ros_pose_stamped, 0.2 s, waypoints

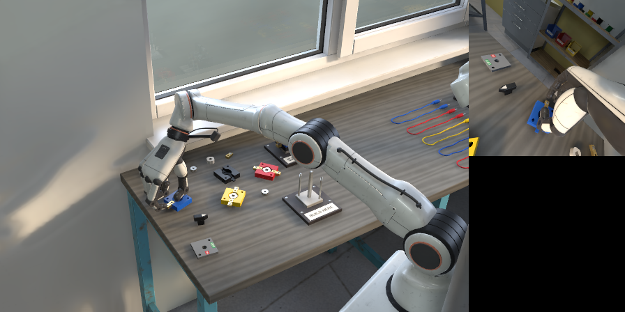R 759 178 13, -10 1 -99, 1 100 1, 15, tips 25 41 155, 24 92 157, 9 62 105, -14 57 93, -31 56 84. Base. Camera -245 1021 1128, 54 -60 -59, -74 -67 0
pose: {position: {x: 0.7589, y: 0.1776, z: 0.0129}, orientation: {x: -0.007, y: -0.999, z: -0.005, w: 0.052}}
gripper: {position: 0.0152}
thumb: {thumb_x: 0.0246, thumb_y: 0.0407, thumb_z: 0.1547}
index: {index_x: 0.0243, index_y: 0.0923, index_z: 0.1568}
middle: {middle_x: 0.0093, middle_y: 0.0620, middle_z: 0.1050}
ring: {ring_x: -0.0143, ring_y: 0.0574, ring_z: 0.0934}
little: {little_x: -0.0308, little_y: 0.0563, little_z: 0.0838}
base: {forward: 0.0000, left: 0.0000, turn_left: 0.000}

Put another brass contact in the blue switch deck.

pose: {position: {x: 0.7607, y: 0.1776, z: 0.0197}, orientation: {x: -0.025, y: -0.998, z: -0.006, w: 0.052}}
gripper: {position: 0.0212}
thumb: {thumb_x: 0.0236, thumb_y: 0.0367, thumb_z: 0.1547}
index: {index_x: 0.0233, index_y: 0.0963, index_z: 0.1568}
middle: {middle_x: 0.0092, middle_y: 0.0623, middle_z: 0.1052}
ring: {ring_x: -0.0143, ring_y: 0.0571, ring_z: 0.0935}
little: {little_x: -0.0296, little_y: 0.0554, little_z: 0.0843}
